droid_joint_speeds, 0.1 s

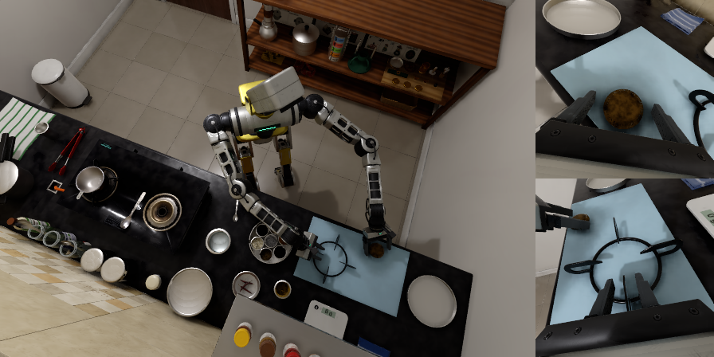R joints 75 -7 -66 34 -101 46 -25, 666 115 43, 43 60 -67, 82 -58 0, 36. L joints 76 44 -81 57 -114 38 22, 708 376 30, 74 1 -67, 2 -100 0, 97. Torso joints 345. Base. Camera 698 -122 1309, -32 6 -94, 22 98 -1

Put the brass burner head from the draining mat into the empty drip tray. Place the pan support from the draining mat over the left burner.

[0.00, 0.00, 0.00, 0.01, 0.00, 0.00, 0.01, 0.67, 0.00, 0.00, 0.00, 0.00, 0.00, 0.00, 0.00, 0.12, 0.000, 0.000, 0.000, 0.00]
